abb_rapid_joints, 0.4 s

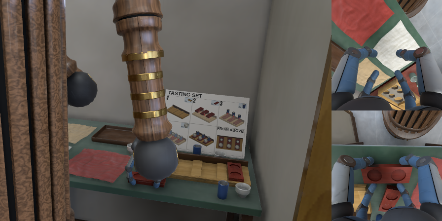R joints -59 -17 36 110 10 -96 -31, 431 -170 22, 0 0 -100, 56 83 0, 104, tips 0 -62 179, 62 0 179, 0 62 179, -61 0 179. L joints -73 41 110 128 -40 -107 -46, 448 301 199, 0 -1 -100, -98 -18 0, 79, tips 0 50 179, 49 0 179, 0 -49 179, -49 0 179. Torso joints 559. Base. Camera -587 -576 617, 91 31 -28, 34 -94 6
T_ROB_R: MoveAbsJ [-59.1,-17.1,36.4,110.4,10.2,-96.3,-30.9], vmax, fine, tool0;
T_ROB_R: g_MoveTo 103.7;
T_ROB_R: Set_thumb [0.0,-61.8,179.0];
T_ROB_R: Set_index [61.5,-0.2,179.3];
T_ROB_R: Set_middle [0.2,61.5,179.3];
T_ROB_R: Set_ring [-61.4,0.4,178.9];
T_ROB_L: MoveAbsJ [-72.8,41.5,109.9,128.5,-40.2,-107.1,-46.3], vmax, fine, tool0;
T_ROB_L: g_MoveTo 79.1;
T_ROB_L: Set_thumb [0.0,49.6,179.2];
T_ROB_L: Set_index [49.0,0.0,178.7];
T_ROB_L: Set_middle [0.0,-49.0,178.7];
T_ROB_L: Set_ring [-49.1,0.0,178.7];
Set_torso [559.4];
Set_base [0.0,0.0,0.0];

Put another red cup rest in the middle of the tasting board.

T_ROB_R: g_MoveTo 75.2;
T_ROB_R: Set_thumb [0.0,-46.4,179.0];
T_ROB_R: Set_index [45.6,-0.2,179.3];
T_ROB_R: Set_middle [0.2,45.6,179.4];
T_ROB_R: Set_ring [-46.6,0.4,179.0];
T_ROB_L: g_MoveTo 79.4;
T_ROB_L: Set_thumb [0.0,49.6,179.3];
T_ROB_L: Set_index [49.4,0.0,178.8];
T_ROB_L: Set_middle [0.0,-49.4,178.8];
T_ROB_L: Set_ring [-49.4,0.0,178.7];
